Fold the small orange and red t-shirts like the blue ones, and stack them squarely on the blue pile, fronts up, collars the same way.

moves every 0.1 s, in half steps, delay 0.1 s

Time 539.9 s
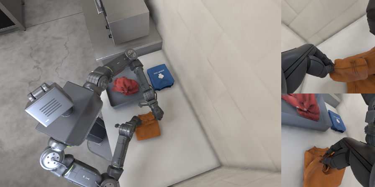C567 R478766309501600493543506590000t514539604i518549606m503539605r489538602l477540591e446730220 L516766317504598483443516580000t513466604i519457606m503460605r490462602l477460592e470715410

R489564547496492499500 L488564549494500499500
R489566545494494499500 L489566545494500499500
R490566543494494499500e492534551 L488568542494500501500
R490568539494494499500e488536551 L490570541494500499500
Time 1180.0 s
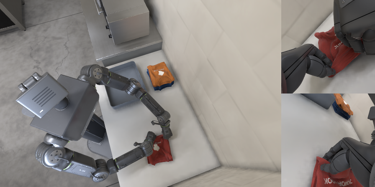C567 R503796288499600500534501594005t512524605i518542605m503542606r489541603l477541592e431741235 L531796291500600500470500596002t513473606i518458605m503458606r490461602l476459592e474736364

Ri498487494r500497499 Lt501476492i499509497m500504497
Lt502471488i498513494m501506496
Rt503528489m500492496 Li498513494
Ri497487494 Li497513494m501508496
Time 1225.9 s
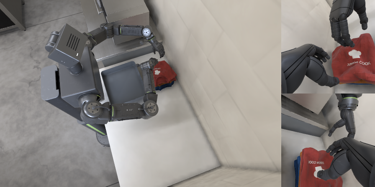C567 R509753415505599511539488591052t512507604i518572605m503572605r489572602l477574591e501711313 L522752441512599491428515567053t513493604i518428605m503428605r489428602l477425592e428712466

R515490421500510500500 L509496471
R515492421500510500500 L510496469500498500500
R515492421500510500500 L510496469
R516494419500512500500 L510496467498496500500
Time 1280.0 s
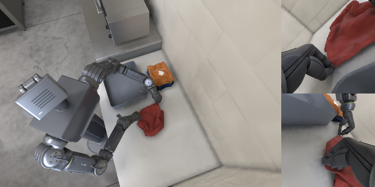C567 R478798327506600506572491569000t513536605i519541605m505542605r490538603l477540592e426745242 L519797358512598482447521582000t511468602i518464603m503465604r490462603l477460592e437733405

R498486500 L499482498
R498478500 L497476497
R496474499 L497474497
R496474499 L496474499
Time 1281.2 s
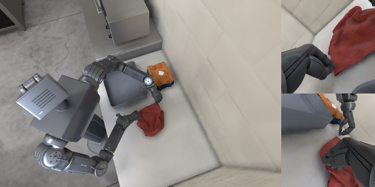C567 R477792327506600506572492569000t513536605i519541605m505542605r490538603l477540592e427744240 L519792357512598482447521582000t512465602i520461604m504461604r490458603l477456592e437730408

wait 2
Lt501497499i499502499m500500499
Lt502489496i499507497m500503498
Lt503482492i499510495m500504497
Lt502492497i500505498m500502499
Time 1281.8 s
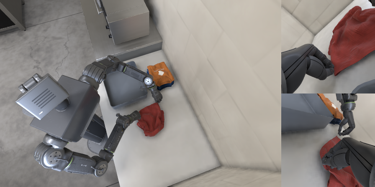C567 R478792327506600506572492569000t513536605i519541605m505542605r490538603l477540592e427744240 L519792357512598482447521582000t512468603i517461604m504460604r490458603l477456592e437730408

Lt501502501i500501500m500499501
Lt501504501i501500500
hold
Lt501501500
Lt502493498i499505498m500502499
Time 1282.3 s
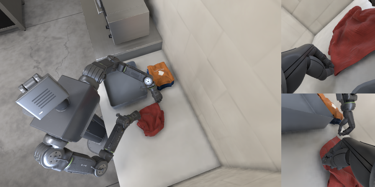C567 R477792327506600506572492569000t513536605i519541605m505542605r490538603l477540592e427744240 L519792357512598482447521582000t512470603i518460605m504460605r490458603l477456592e437730408

Lt502485494i499509496m500504498
Lt503483493i499510495m500504497
Lt502493498i499505498m500501499
Lt501503502i499500500m500498501
Lt501504501i501500500
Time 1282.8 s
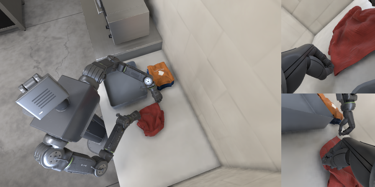C567 R478792327506600506572492569000t513536605i519541605m505542605r490538603l477540592e427744240 L519792357512598482447521582000t512467603i517460605m504460604r490458603l477456592e437730408

hold
hold
Lt502493498i499505498m500502499
Lt502485495i499509496m500504498
Lt500502502i500498501m500498501
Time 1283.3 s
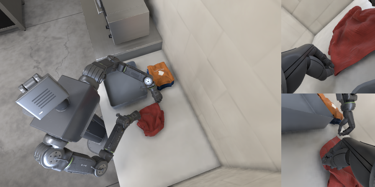C567 R477792327506600506572492569000t513536605i519541605m505542605r490538603l477540592e427744240 L519792357512598482447521582000t512469603i518460605m504460605r490458603l477456592e437730408

Lt500500502
Lt500499502m500498501
Lt501496501
Lt501497499i500502499
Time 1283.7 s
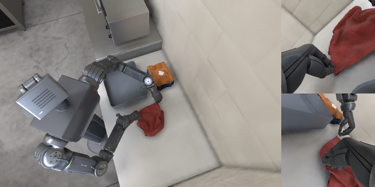C567 R478792327506600506572492569000t513536605i519541605m505542605r490538603l477540592e427744240 L519792357512598482447521582000t512467605i518458606m503458605r490458603l477456592e437730408

Lt501490497i499506498m500502499
Lt501490496m500503498
Lt501496499i499503499m500501499
hold
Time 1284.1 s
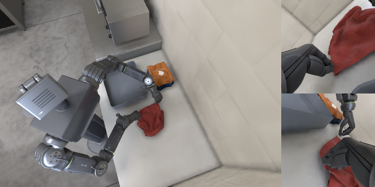C567 R477792327506600506572492569000t513536605i519541605m505542605r490538603l477540592e427744240 L519792357512598482447521582000t512464604i518458605m503459605r490458603l477456592e437730408

Li500503499
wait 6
L499498498502494500500
L500496498503486503500t501501499i500498500m500497500r500496500l499496501
L501496496507476506500t501510500i500488501m500489500r500489500l498489501
L501494494508468508500t501518500i500481501m500481501r500481500l499482500
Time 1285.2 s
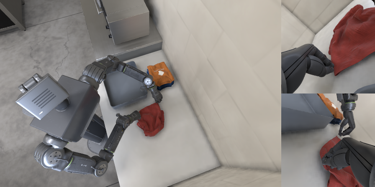C567 R478792327506600506572492569000t513536605i519541605m505542605r490538603l477540592e427744240 L519792357511598484443520580000t512466604i518458606m503457605r490456602l476454592e437730408

L502494490508462508500t500518500i500481500m500485500
L504494491508460508500i500487499m500488500r500490500l501491499
L504494491509458506500t500505500r500494500l501494499
L506496493509458506500
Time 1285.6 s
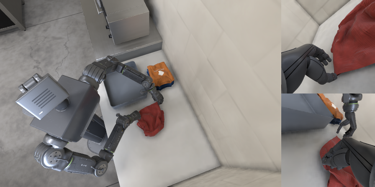C567 R477792327506600506572492569000t513536605i519541605m505542605r490538603l477540592e427744240 L520791356509599490428514568034t512484604i518437606m503438605r489438603l476437592e435731407

L504496493508458508500
L506498493506458508500
L506498493506458510500
L506500493506458510500
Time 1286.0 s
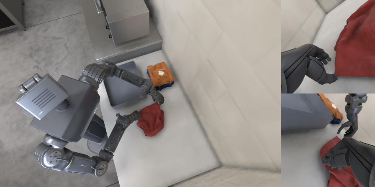C567 R477792327506600506572492569000t513536605i519541605m505542605r490538603l477540592e427744240 L521791356506600495414508551037t512485604i518436606m503436605r489436603l477434591e431737401

L506502493506458510500
L506504493504458509500
L503504495504458509500
L503506497504462509500
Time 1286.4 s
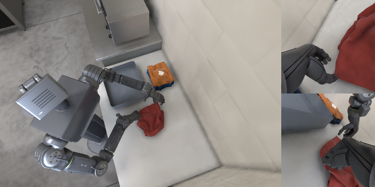C567 R478792327506600506572492569000t513536605i519541605m505542605r490538603l477540592e427744240 L522792355501600499404501528037t512485604i518436606m503436605r489436603l477434591e429745389

L501512496504472507500
L499520498503484505500
L499526498
L496528499
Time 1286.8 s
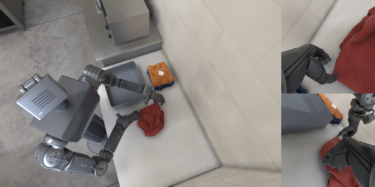C567 R478792327506600506572492569000t513536605i519541605m505542605r490538603l477540592e427744241 L522794355498600500401498516037t512485604i518436606m503436605r489436603l477434591e430747384

L498524500
L498518500
hold
hold
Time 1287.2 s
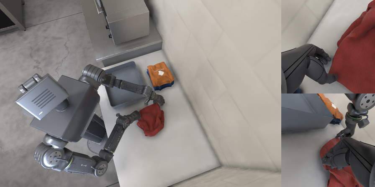C567 R477792327506600506572492569000t513536605i519541605m505542605r490538603l477540592e427744241 L522798355498600500401498515037t512486604i518436605m503436605r489436603l477434591e429748383

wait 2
Lt500496500i500503500m500503500r500504500l500504500
Lt500494500i500505500m500505500r500506500l500506500
Lm500505500r500506500l500506500
Lt500495500i500506500m500505500r500506500l500506500
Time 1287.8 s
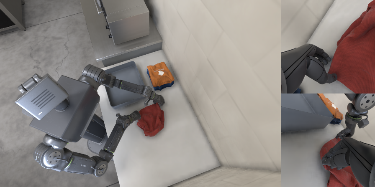C567 R477792327506600506572492569000t513536605i519541605m505542605r490538603l477540592e427744241 L522798355498600500401498515033t512484605i518437606m503439605r489439603l476438591e430748382

Lt500495500i500506500m500505500r500506500l500506500
Li500506500m500505500r500506499l500505500
Lt500495500i500507500m500505500r500506499l501505500
Lt501495500i500507500m500505500r500506500l501505500
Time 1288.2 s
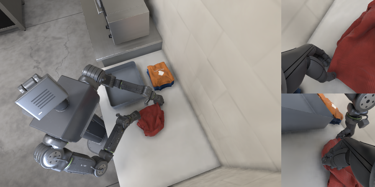C567 R477792327506600506572492569000t513536605i519541605m505542605r490538603l477540592e427744241 L522797355498600500401498515023t512480605i518443606m503445605r489446602l476445591e430748383

Lt501494500i500507500m500505500l500505500
Lt501494500i500507500m500505500r500505500l500504500
L498506500t500493500i500507500m500505500r500506500l500504500
Lt500493499i500508499m500505500r500506500l500504500
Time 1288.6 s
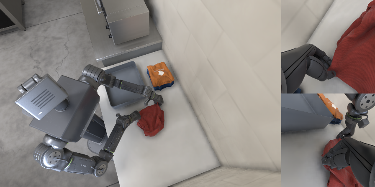C567 R477792327506600506572492569000t513536605i519541605m505542605r490538603l477540592e427744241 L522797355497600500401497515013t512476605i518451606m503451605r489453602l477451591e430748383

Lt500492500i500508499m500505500r500506500l500504500
Lt501498499i500507498m500506500r500505500l500505500
Lm500506500l500505500
Lt501492498m500502499l500504500
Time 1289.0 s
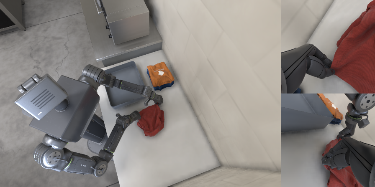C567 R477792327506600506572492569000t513536605i519541605m505542605r490538603l477540592e427744241 L522797355497600500401497515001t512472605i518459605m503458606r489461603l477457592e430748382

Lt502482495i499507497m501502497
Lt503474491i498511495m501503497
Lt503473489i497512494m501505497
Li498513494
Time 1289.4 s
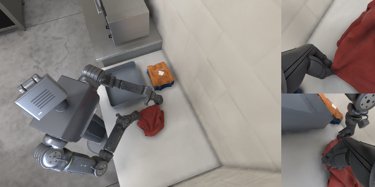C567 R477792327506600506572492569000t513536605i519541605m505542605r490538603l477540592e427744241 L522797355497600500401497515000t512471605i518459605m504458605r489462603l477460592e430748382

Lm500506497
hold
Lt504474489
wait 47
R500496500 L498498500
R499494498 L499490498500502498500
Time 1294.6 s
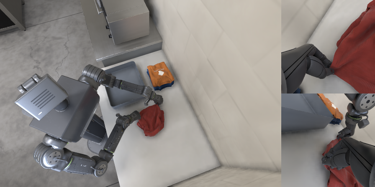C567 R477792327506600506572492569000t513536605i519541605m505542605r490538603l477540592e427744241 L522797354497600500401497515000t511470605i516459605m503459605r489462603l477460592e430748382

R498488493 L501476494499504496500
R497484489498500501500 L502464490499506496500
R495478486e512490484 L501454486499506496500
R496476484e513488482 L502452482499508496500
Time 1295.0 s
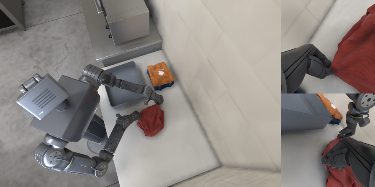C567 R477790326506600505572492569000t513536605i519541605m505542605r490538603l477540592e427744239 L522793353499600500402499518000t511470605i516458605m503459605r489462603l477460592e430747384

R496474484e511488482 L503454478
R498472483500500502500e509490482 L506456477499508498500
R498470481e507492481 L507456473499506498500
R497468479 L509458473500506498500
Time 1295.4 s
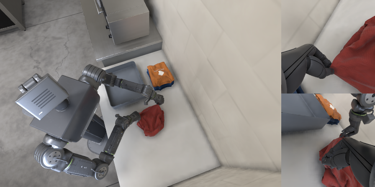C567 R477786324505600505572493569000t513536605i519541605m505542605r490538603l477540592e429742236 L524787350501600500402501521000t511470605i516458605m503459605r489462603l477460592e432747384

R497468479498498501500 L510460469500506498500
R499468479 L510464469500506498500
R498472481 L507468471499506498500
R499476485 L506476477
